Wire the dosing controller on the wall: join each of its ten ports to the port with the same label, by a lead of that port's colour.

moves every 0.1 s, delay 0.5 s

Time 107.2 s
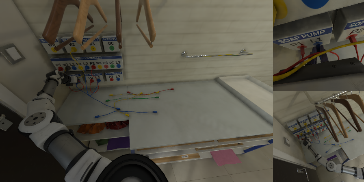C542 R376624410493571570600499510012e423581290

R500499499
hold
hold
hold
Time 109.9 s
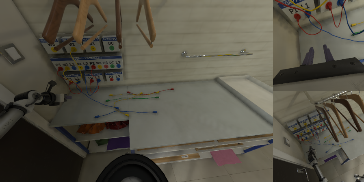C542 R386621359501570571600501498032e414573234

R551515501500531499500e497517524
R550516501500531500500e497514527
R550515500500530500500
R550515499499530500500
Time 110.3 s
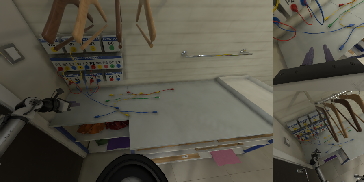C542 R406627352530571564590501457032e414585227

R549515499499530500500e500508535
R550516502500529500500e501505537
R553517505500526500500e503507538
R549517513500519500500e505510539
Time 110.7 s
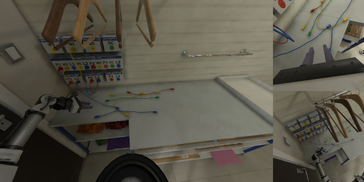C542 R427633352555570545563501422032e413592235

R538515524500510500500e507508540
R523511528500504500500
R509506523
R501502514
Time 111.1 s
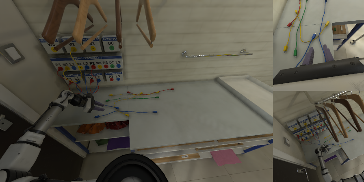C542 R448640352569570518525500403032e413597249

R499500506
R500500502
hold
hold
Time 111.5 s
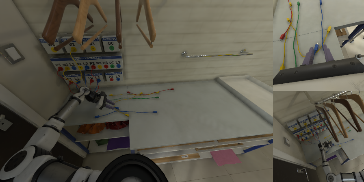C542 R462645360570570508511500401032e416601265

R505504500
R509510500500501500500
R511517500
R508521501500501500500e502506503
R504517501e502505504
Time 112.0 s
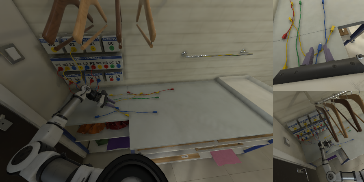C542 R462646364570571508511500401032e417601269

R501511500
R500505500
hold
hold
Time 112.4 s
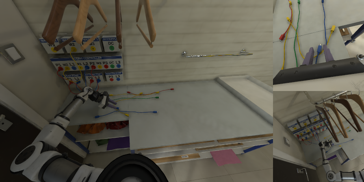C542 R465650364570571507510500401032e417604269

hold
R500500500
hold
hold
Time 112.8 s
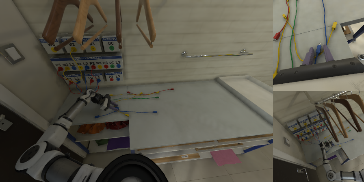C542 R466655364571571507510500400032e418605270

R500500500500500501491
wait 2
R500500500500500500491
hold
R500500500500500500493
hold
R500500500500500500495
